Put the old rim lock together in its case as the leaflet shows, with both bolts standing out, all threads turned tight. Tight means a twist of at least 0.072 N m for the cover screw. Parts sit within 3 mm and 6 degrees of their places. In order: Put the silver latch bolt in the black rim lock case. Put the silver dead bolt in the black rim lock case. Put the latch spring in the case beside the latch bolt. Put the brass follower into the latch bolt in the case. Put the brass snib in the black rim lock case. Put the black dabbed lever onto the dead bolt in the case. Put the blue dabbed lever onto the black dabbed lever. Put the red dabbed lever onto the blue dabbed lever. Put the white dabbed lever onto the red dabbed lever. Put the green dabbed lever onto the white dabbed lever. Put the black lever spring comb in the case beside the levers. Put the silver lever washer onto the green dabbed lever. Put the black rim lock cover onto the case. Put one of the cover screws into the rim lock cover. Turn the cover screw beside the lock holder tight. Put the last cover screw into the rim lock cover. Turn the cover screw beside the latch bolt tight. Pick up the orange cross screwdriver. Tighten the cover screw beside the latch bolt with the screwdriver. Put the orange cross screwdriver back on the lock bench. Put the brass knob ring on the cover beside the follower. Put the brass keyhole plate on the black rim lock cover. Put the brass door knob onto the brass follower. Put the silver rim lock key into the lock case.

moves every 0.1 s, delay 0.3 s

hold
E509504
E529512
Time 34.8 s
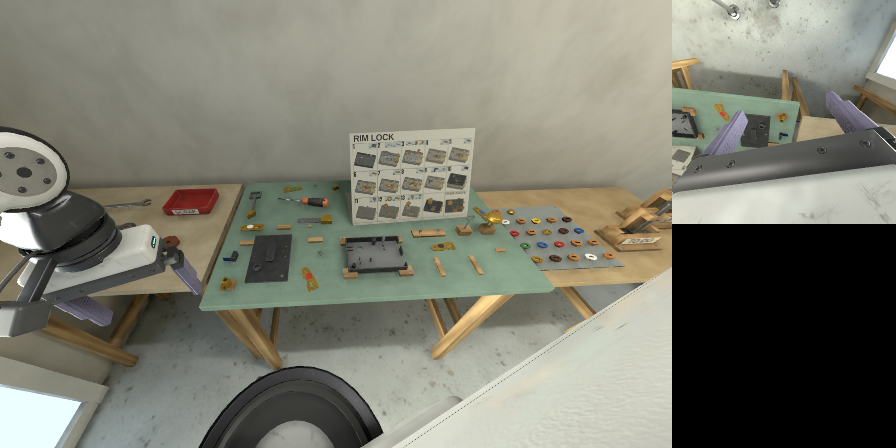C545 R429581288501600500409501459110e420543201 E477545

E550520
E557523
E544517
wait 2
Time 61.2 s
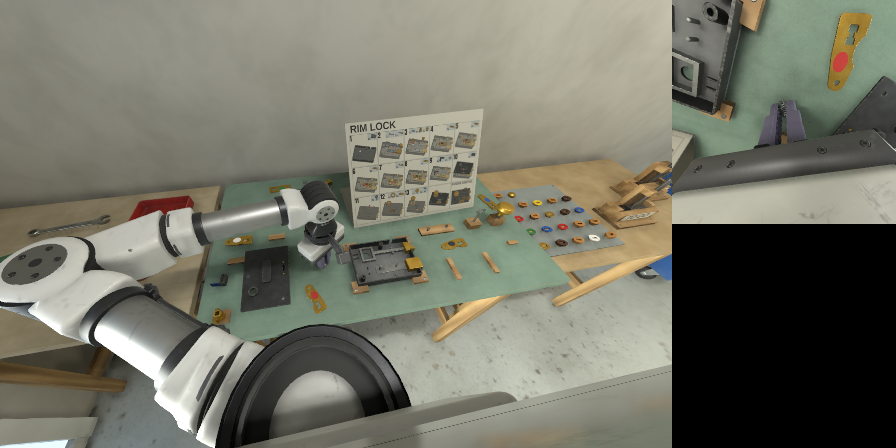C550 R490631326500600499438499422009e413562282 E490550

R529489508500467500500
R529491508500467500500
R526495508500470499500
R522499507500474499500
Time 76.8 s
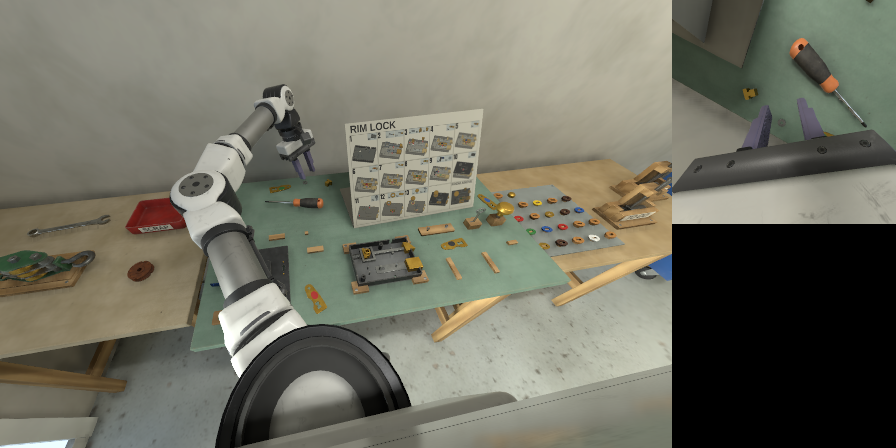C550 R478617405524596490439507421037e448567324 E490550

R511518507
R503512503
hold
hold
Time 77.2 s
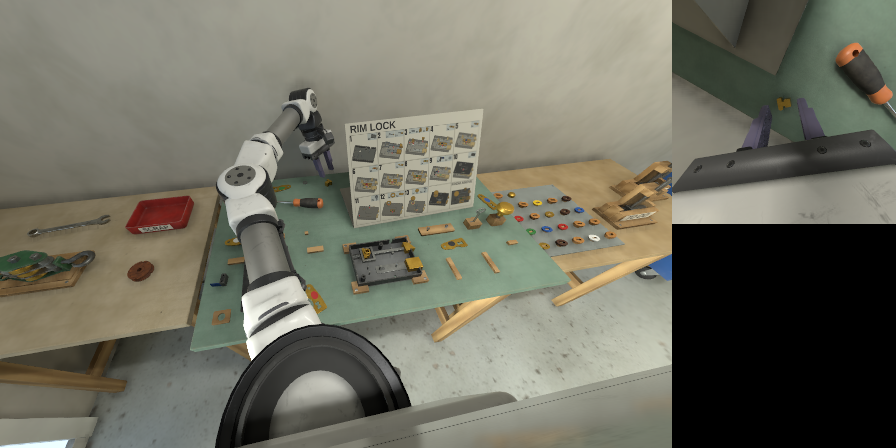C550 R490624412525596489439507421037e458571329 E490550

hold
R500506499500501499500
R500513499
R500516499
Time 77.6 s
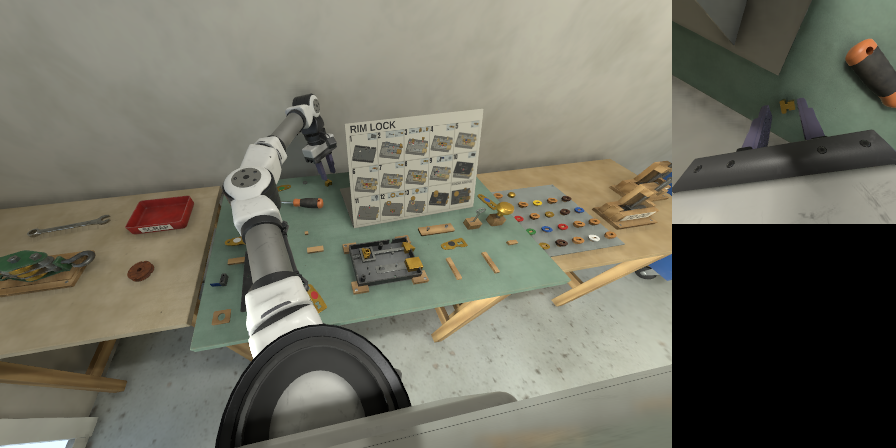C550 R491625412526596490439508421037e458571329 E490550

R500512500
R500509500
R500507500
hold
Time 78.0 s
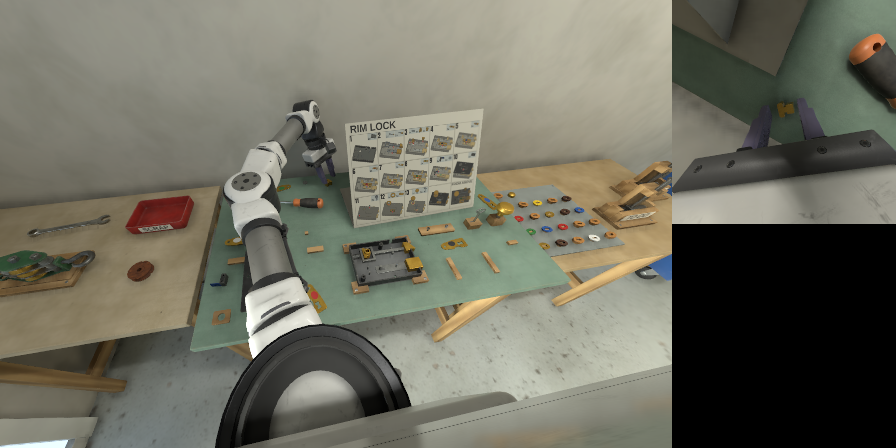C550 R491630412526596490438508422037e457574329 E490550

hold
R500500500500500500463
hold
hold
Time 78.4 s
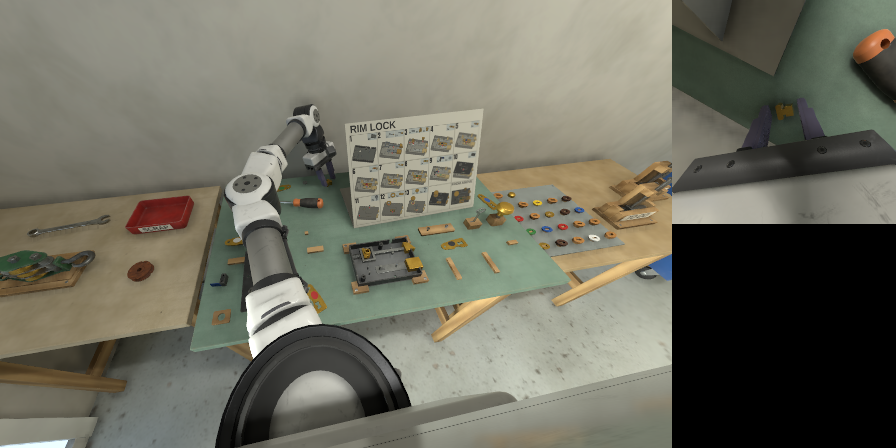C550 R490632412526596490439508422037e457575329 E490550

hold
hold
hold
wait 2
R500489500
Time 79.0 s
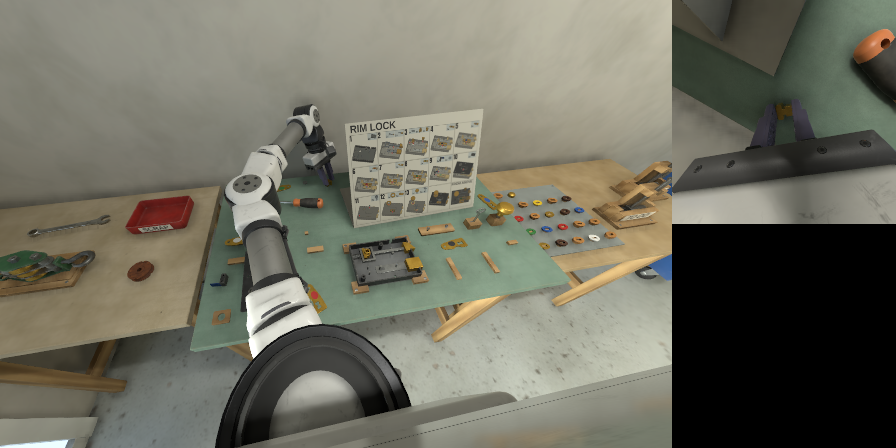C550 R491632412526596490439508422022e458575329 E490550

R497478498
R481473489500497500500
R462478478500495500500
R447485470500493500500
R443491467500492500500
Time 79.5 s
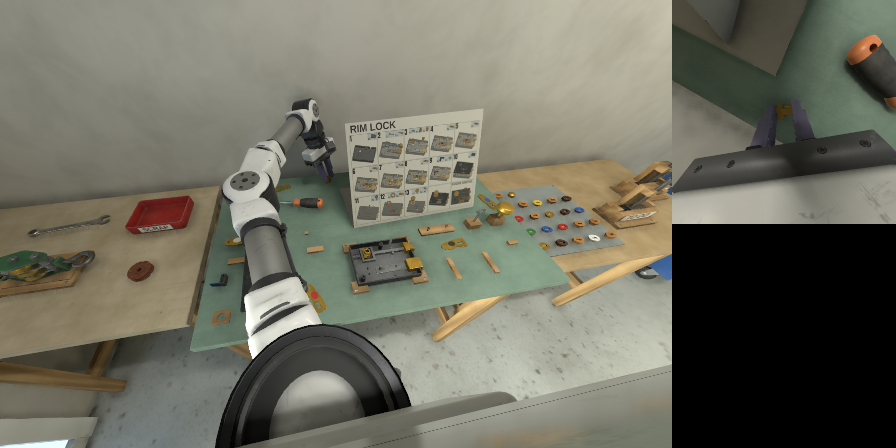C550 R486625409526596490440508420022e454572328 E490550

R443495464500491500500
R448496460499490500500
R470495452499487500500
R497494447499483500500
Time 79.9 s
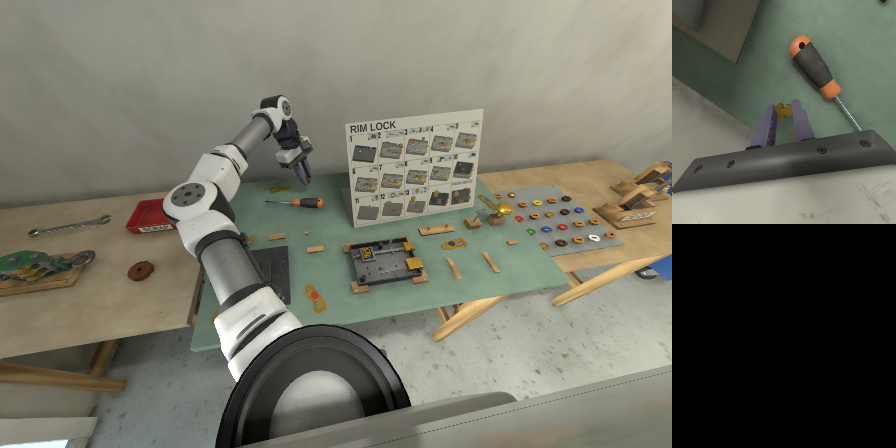C550 R467621397527596494448509415022e433570312 E490550

R527493452500483500500
R548494461500484500500
R561495469499487500500
R564496472499487500500
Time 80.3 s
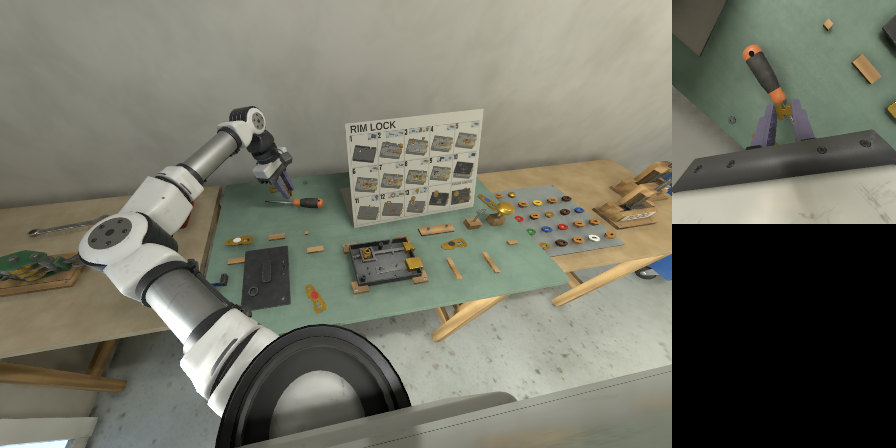C550 R466619376528596500470509405022e418569293 E490550

R564496474499488499500
R564496474500488499500
R564496474500488499500
R565496473500488500500
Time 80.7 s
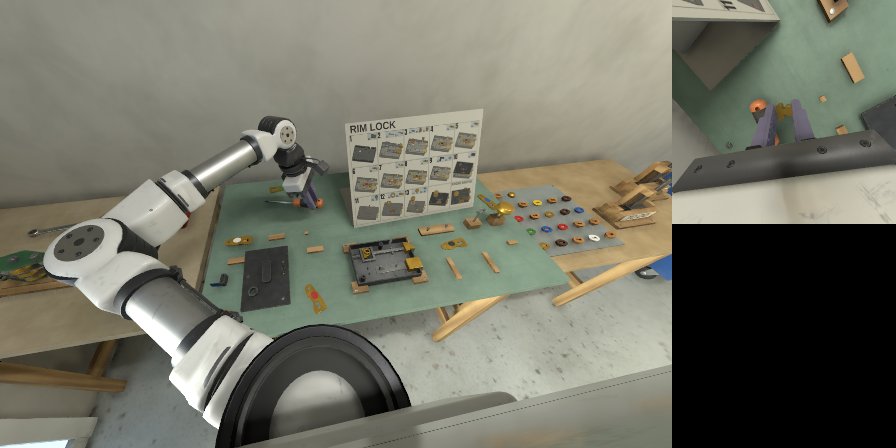C550 R487617366527596504486508401022e417565291 E490550

R564496473500488500500
R562498474500488499500
R556501477500489499500
R549504480499490499500
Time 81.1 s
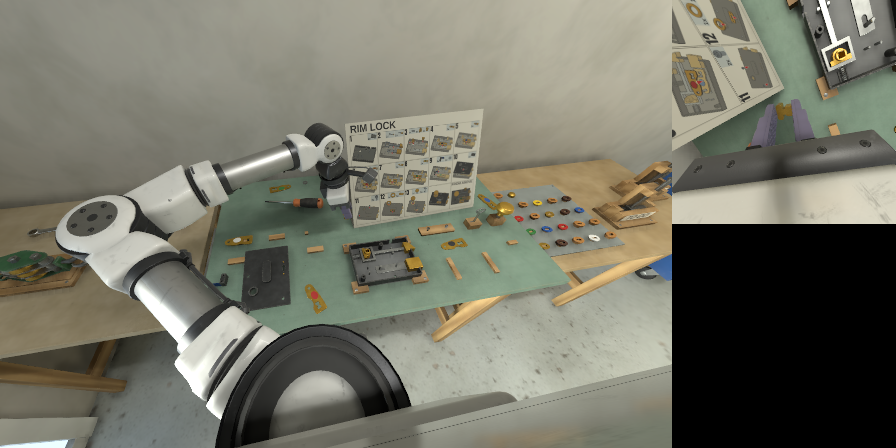C550 R513616355525596509502508400022e423559299 E490550

R540509483499492499500
R532514486500493499500
R520518492
R510519496500498500500
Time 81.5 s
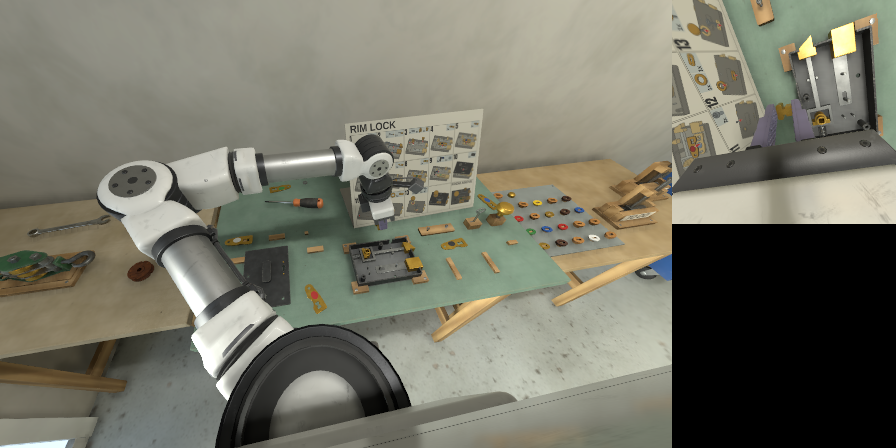C550 R533617347525596511516508402022e434554310 E490550

R502513499
hold
hold
hold
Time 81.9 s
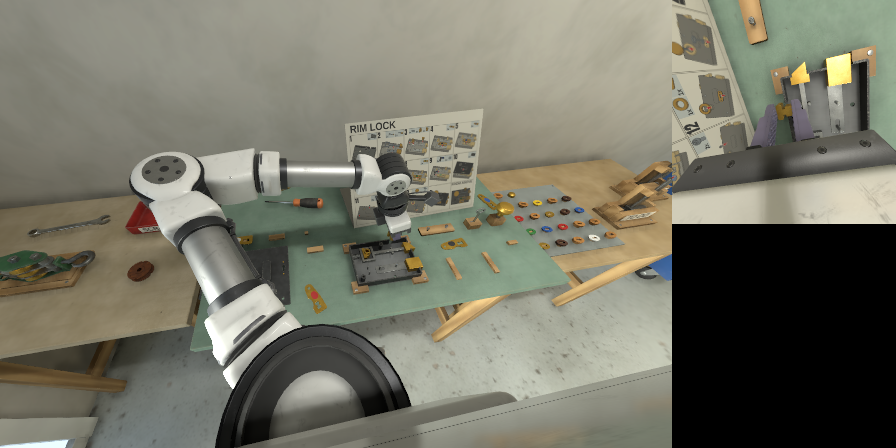C550 R539624345524596512520508402022e438555314 E490550

hold
R500502501
R501505501
R501506500
R500504500501500500500
R500502500
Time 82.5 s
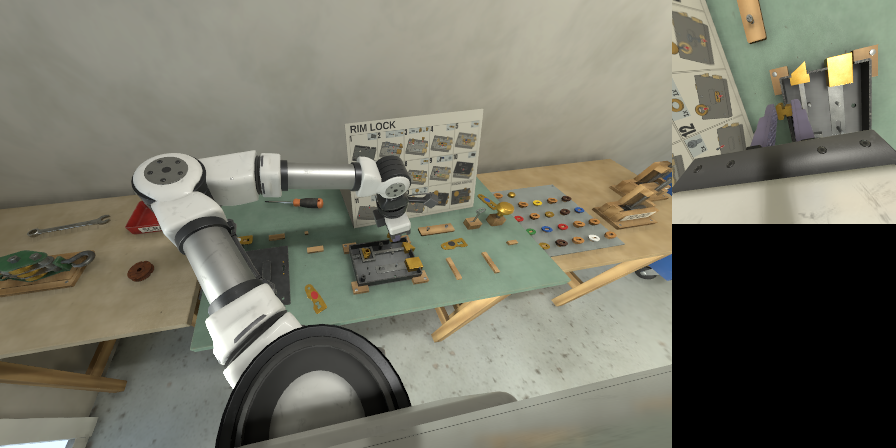C550 R539625345524596513520508402022e438556314 E490550

hold
hold
hold
R499505500
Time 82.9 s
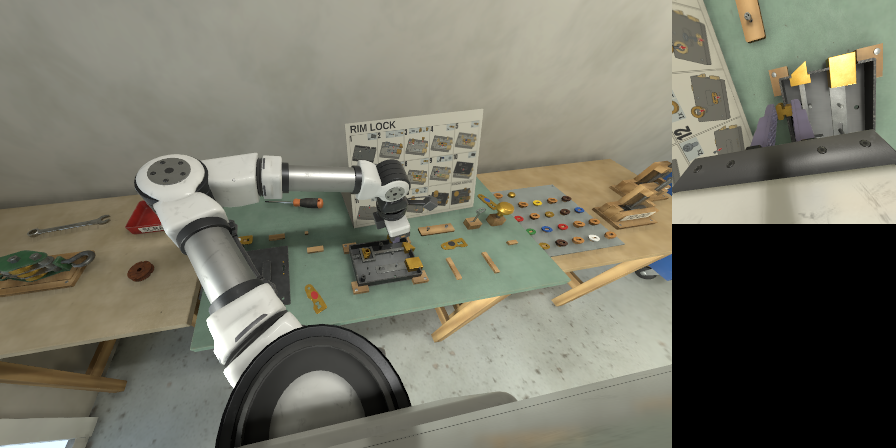C550 R539626345524596513520508402022e438556314 E490550

R499510500
R500512500
R500511500
hold
R500503500
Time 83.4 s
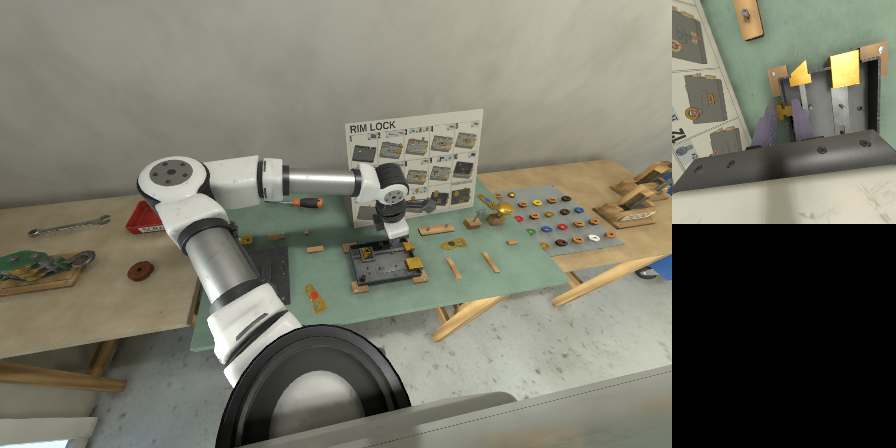C550 R539629345524596513520508402022e438558315 E490550

hold
hold
R500500500500500500510
R500500500500500500507
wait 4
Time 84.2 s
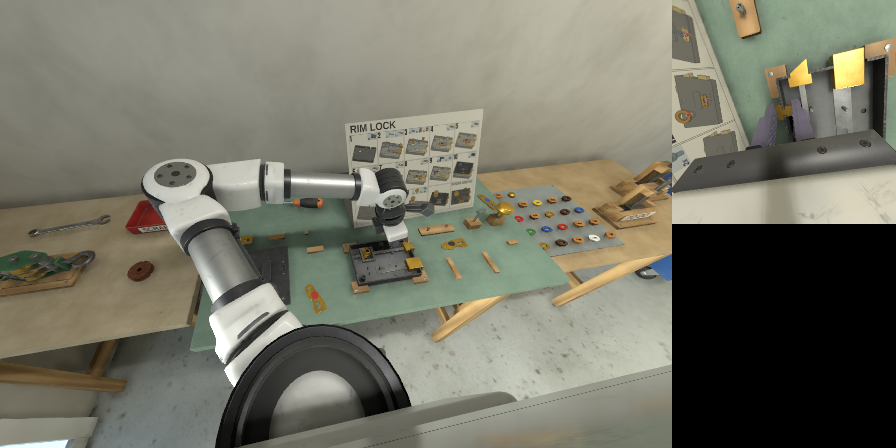C550 R539631345524596513520509402025e438558315 E490550

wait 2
R500490500
R503480500499500500516
R515477500499499502500
R531481500498498504500
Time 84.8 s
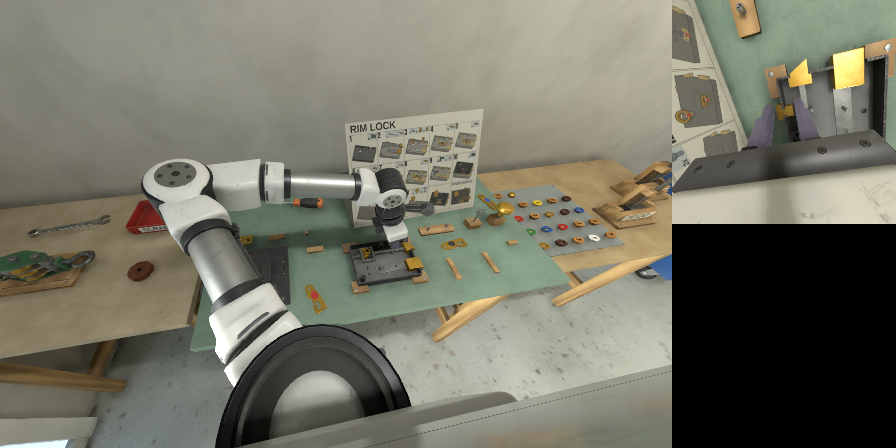C550 R539631345524596513520508402029e438558315 E490550

R548488501496498506500
R559494502495498507500
R564499502495497508500
R564500501495497508500
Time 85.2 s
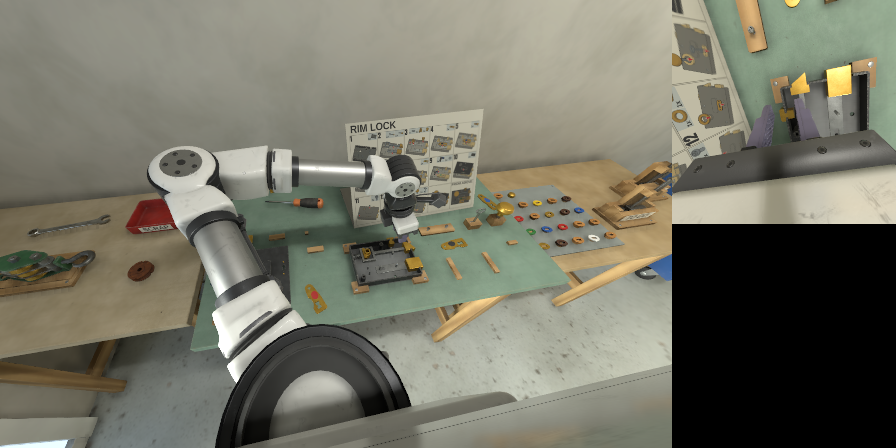C550 R547623345521597512521507403044e450552322 E490550

R559502501495497508500
R554504501496498507500
R546507501497498506500
R538509500497499504500
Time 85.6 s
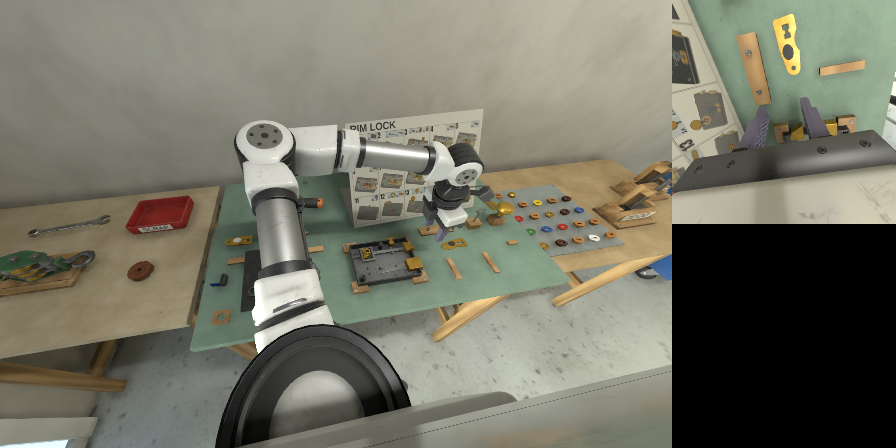C550 R574622346508600504525502403045e481551333 E490550

R525513501498499503500
R514515501
R505510501
R501504500
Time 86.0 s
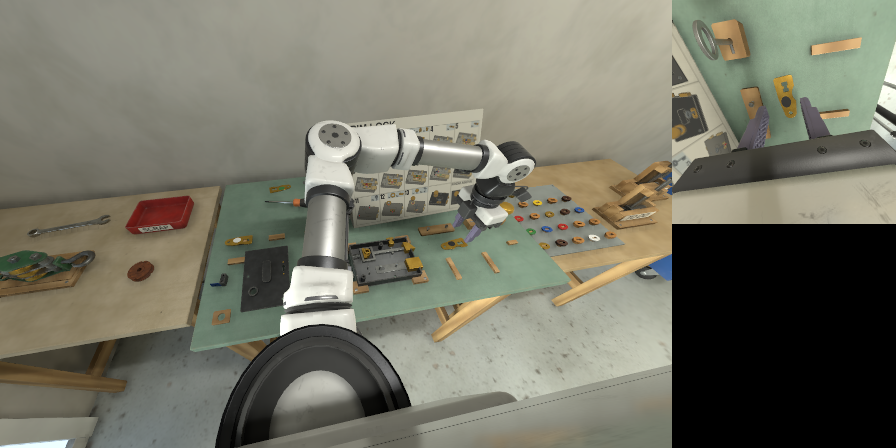C550 R589625347501600500527499404045e501555335 E490550

hold
hold
hold
R500507501
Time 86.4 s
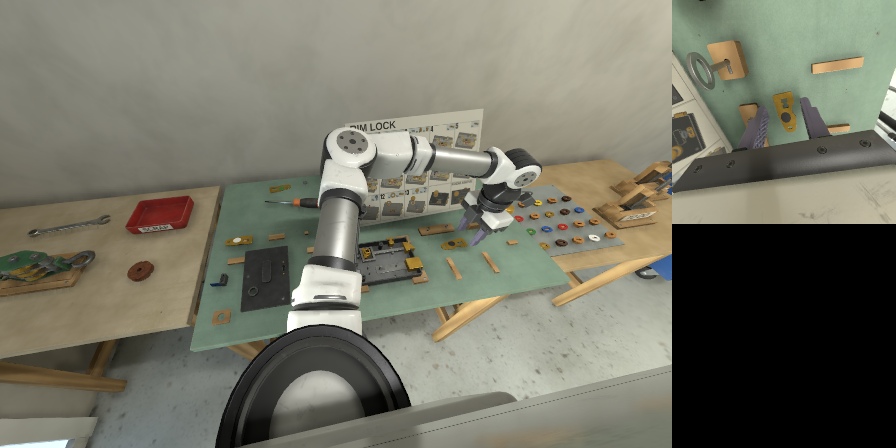C550 R591629347500600499527500404045e503556335 E490550

R500513501500499500500
R500516501
R500513500
R500510500
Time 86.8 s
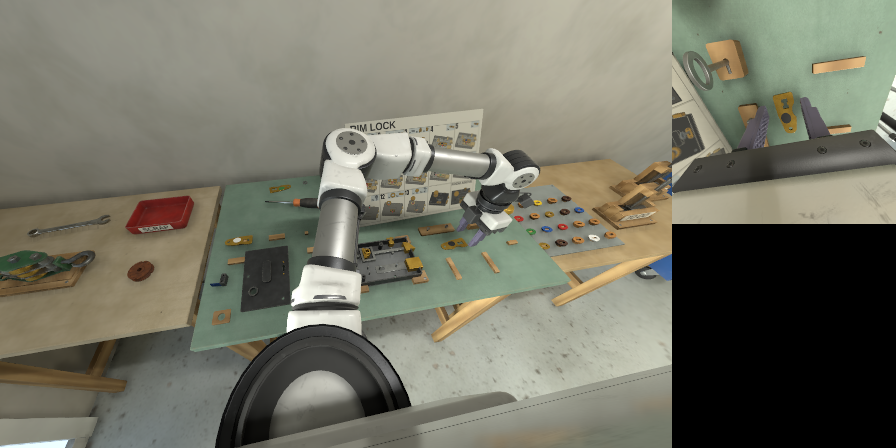C550 R591631347500600500527500404045e503557336 E490550

R500507500
R500504500
hold
hold
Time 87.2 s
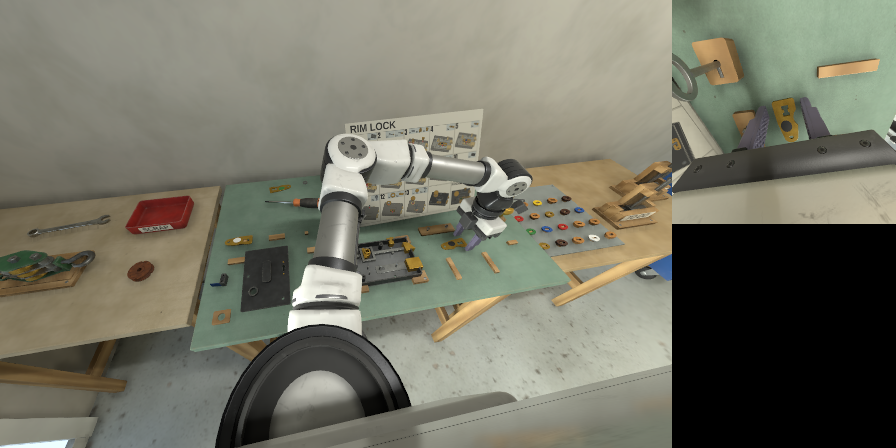C550 R591636347500600500528500404045e503560336 E490550

R500500500500500500460
R500500500500500500460
R500500500500500500460
R500500500500500500463
hold
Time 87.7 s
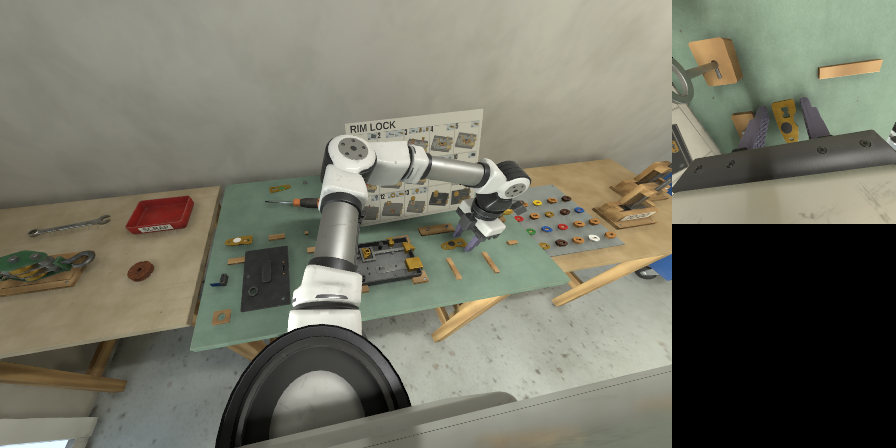C550 R591636347500600500528500404037e503560336 E490550

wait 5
R499490500
R495481498
R479477492500501500500
R462481484500502500500
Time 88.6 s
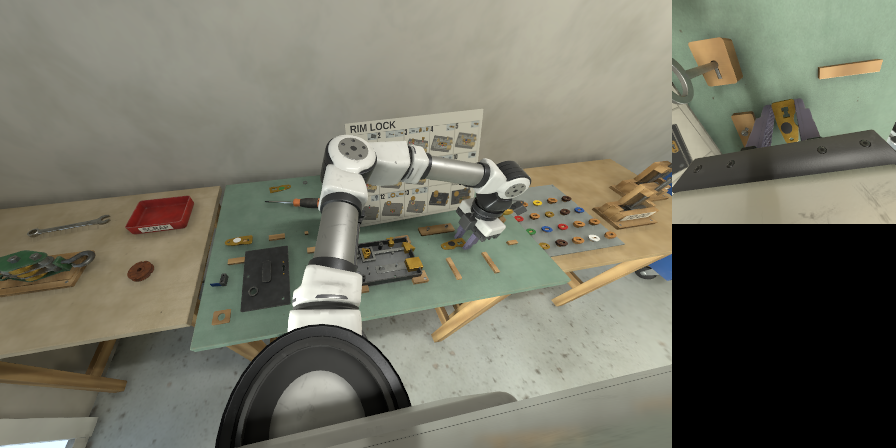C550 R591635347500600499528499404030e503559336 E490550

R449485479500503500500
R444487476499504500500
R441490475499504501500
R442491476500503501500
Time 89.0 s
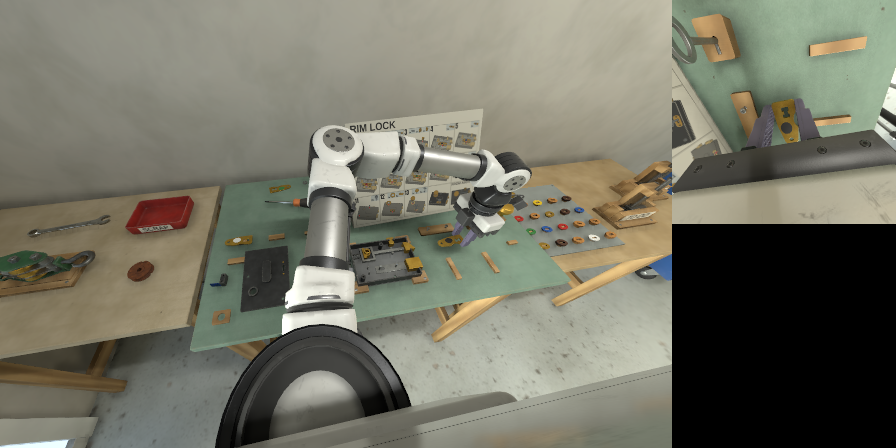C550 R578627342501600500525500403030e489553335 E490550

R446494477500503501500
R452496479
R459501482499502501500
R466505486499502500500
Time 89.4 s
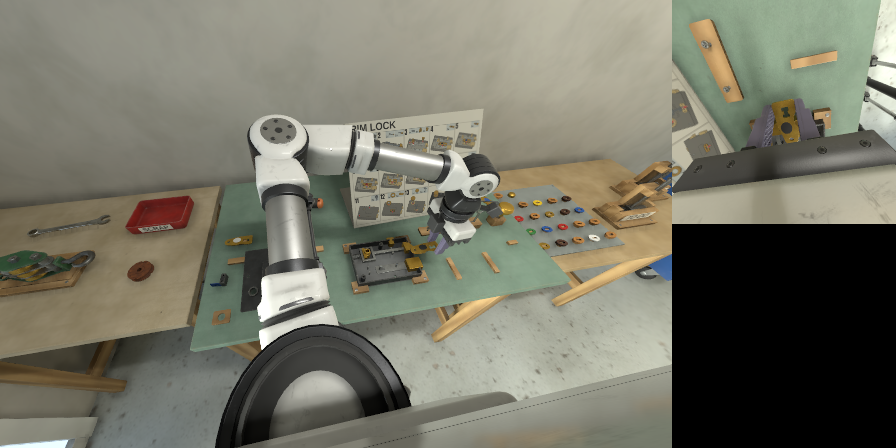C550 R558623333501600500522500402030e467547328 E490550

R478511491
R489514496
R497511499
hold
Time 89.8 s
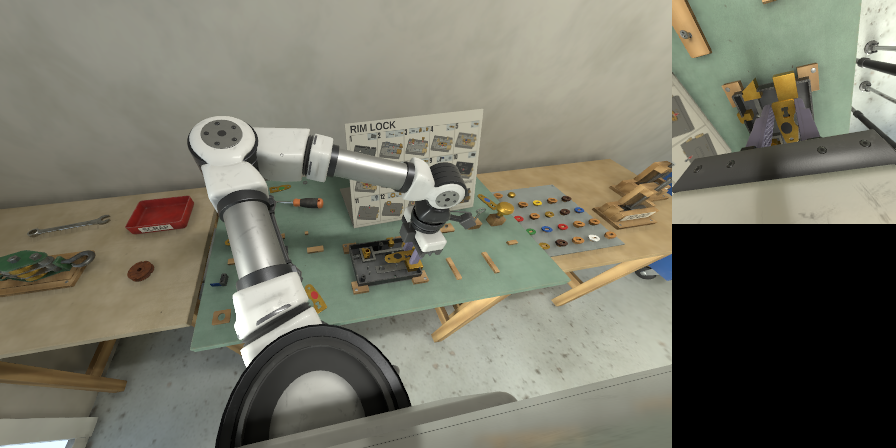C550 R542625326501600499519499402030e453547322 E490550

hold
hold
R500502500501500501500
R500505500
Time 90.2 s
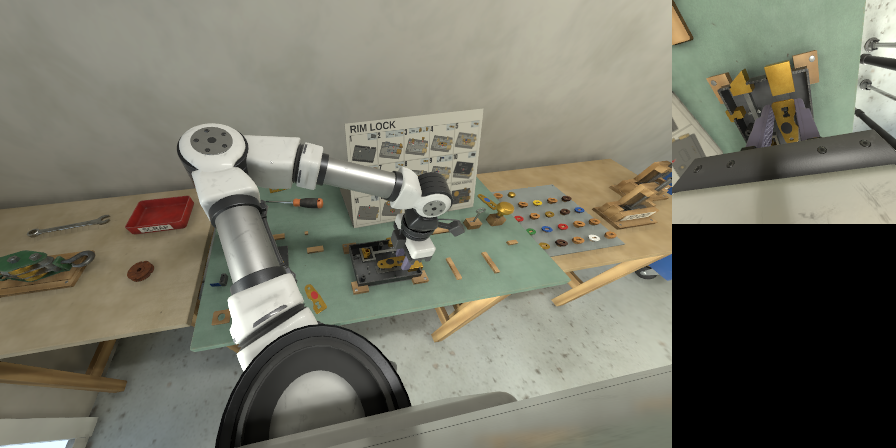C550 R541627326501600499519499402030e453548323 E490550

R500506500
R500506500
R500507500
R500508500
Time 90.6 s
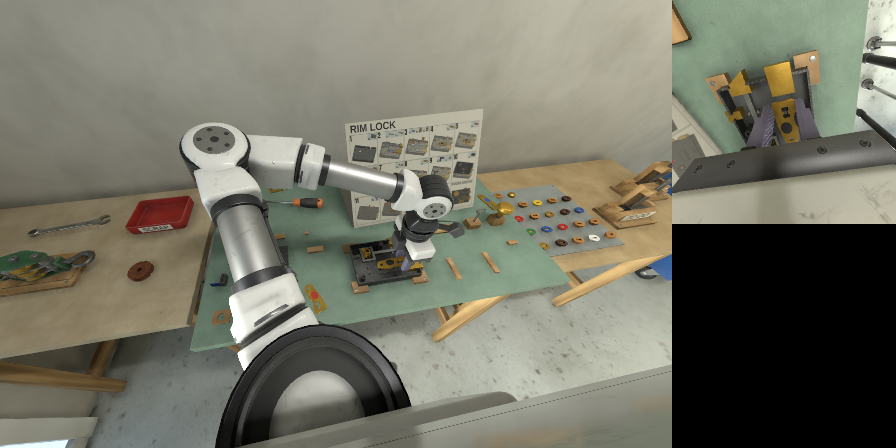C550 R541629326500600500519500402030e454549323 E490550

R500509500
R500509500
R500506500
hold
